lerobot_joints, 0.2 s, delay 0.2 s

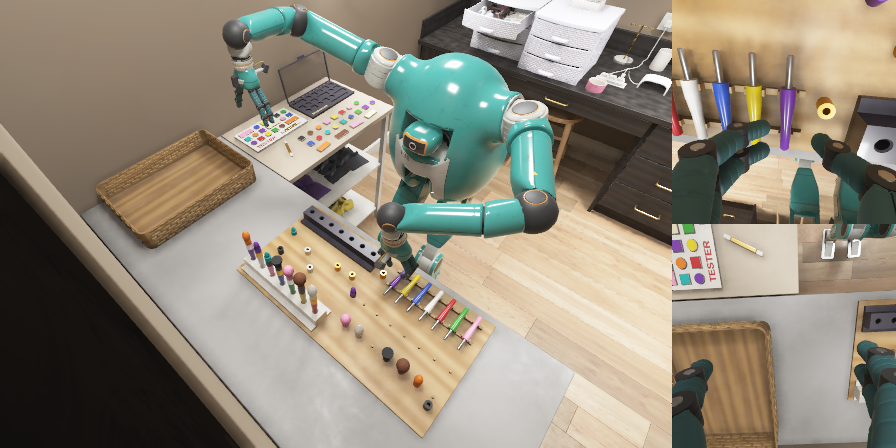R joints 106 100 -78 94 108 -101 -71, 416 -461 313, 0 0 -100, 0 100 0, 126, tips 0 -75 146, 12 74 147, -12 74 147. L joints 93 51 -85 96 -85 86 -26, 451 162 78, -14 12 -98, 0 -99 -12, 37, tips 0 34 146, 12 -21 147, -12 -21 147. Torso joints 466. Base. Camera 982 425 955, -47 -45 -76, -67 74 -2
{"right_j1.pos": 105.8, "right_j2.pos": 100.1, "right_j3.pos": -77.9, "right_j4.pos": 94.4, "right_j5.pos": 108.2, "right_j6.pos": -100.8, "right_j7.pos": -70.6, "right_grip.pos": 100, "right_thumb_x.pos": 0.0, "right_thumb_y.pos": -74.9, "right_thumb_z.pos": 145.6, "right_index_x.pos": 11.5, "right_index_y.pos": 73.7, "right_index_z.pos": 146.7, "right_middle_x.pos": -11.5, "right_middle_y.pos": 73.7, "right_middle_z.pos": 146.7, "left_j1.pos": 93.4, "left_j2.pos": 51.4, "left_j3.pos": -84.8, "left_j4.pos": 96.2, "left_j5.pos": -85.4, "left_j6.pos": 86.0, "left_j7.pos": -25.8, "left_grip.pos": 30, "left_thumb_x.pos": 0.0, "left_thumb_y.pos": 33.8, "left_thumb_z.pos": 146.1, "left_index_x.pos": 11.5, "left_index_y.pos": -20.6, "left_index_z.pos": 147.1, "left_middle_x.pos": -11.5, "left_middle_y.pos": -20.6, "left_middle_z.pos": 147.1, "t1.pos": 466.4, "forward.pos": 0.0, "left.pos": 0.0, "turn_left.pos": 0.0}

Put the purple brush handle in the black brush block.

{"right_j1.pos": 105.8, "right_j2.pos": 100.1, "right_j3.pos": -77.9, "right_j4.pos": 94.4, "right_j5.pos": 108.2, "right_j6.pos": -100.8, "right_j7.pos": -70.6, "right_grip.pos": 100, "right_thumb_x.pos": 0.0, "right_thumb_y.pos": -74.9, "right_thumb_z.pos": 145.6, "right_index_x.pos": 11.5, "right_index_y.pos": 73.6, "right_index_z.pos": 146.8, "right_middle_x.pos": -11.5, "right_middle_y.pos": 73.6, "right_middle_z.pos": 146.8, "left_j1.pos": 92.3, "left_j2.pos": 51.3, "left_j3.pos": -85.4, "left_j4.pos": 95.8, "left_j5.pos": -86.3, "left_j6.pos": 85.3, "left_j7.pos": -26.3, "left_grip.pos": 11, "left_thumb_x.pos": 0.0, "left_thumb_y.pos": 19.9, "left_thumb_z.pos": 144.0, "left_index_x.pos": 11.5, "left_index_y.pos": -14.1, "left_index_z.pos": 145.1, "left_middle_x.pos": -11.5, "left_middle_y.pos": -14.1, "left_middle_z.pos": 145.1, "t1.pos": 466.4, "forward.pos": -0.1, "left.pos": 0.1, "turn_left.pos": 0.0}
